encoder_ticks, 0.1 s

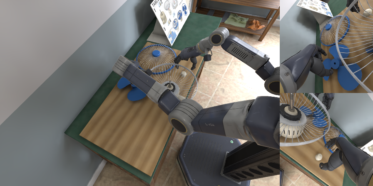R joints 34 -13 -23 114 10 -69 -24, 399 -200 80, 0 1 -100, 98 18 0, 63, tips 15 8 124, 24 86 125, 7 86 125, -10 41 66, -21 40 59. L joints -10 47 -6 47 35 -69 -67, 615 -9 99, 13 3 -99, -27 96 -1, 38, tips 15 -10 125, 15 -83 125, 6 -43 74, -10 -40 66, -22 -39 60. Torso joints 671. Base. Camera 270 417 757, 34 -44 -83, -87 -48 -10
2434,1905,1790,3348,2162,1268,1774,63,15,8,124,24,86,125,7,86,125,-10,41,66,-21,40,59,1931,2579,1979,2577,2442,1261,1285,38,15,-10,125,15,-83,125,6,-43,74,-10,-40,66,-22,-39,60,671,0,0,2048

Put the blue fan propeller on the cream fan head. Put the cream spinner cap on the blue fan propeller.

2432,1905,1791,3343,2162,1273,1772,63,14,8,124,24,86,125,7,86,125,-10,41,66,-22,40,59,1929,2573,1977,2579,2438,1270,1284,38,15,-10,125,15,-83,125,6,-44,74,-10,-40,66,-21,-39,60,671,0,0,2048
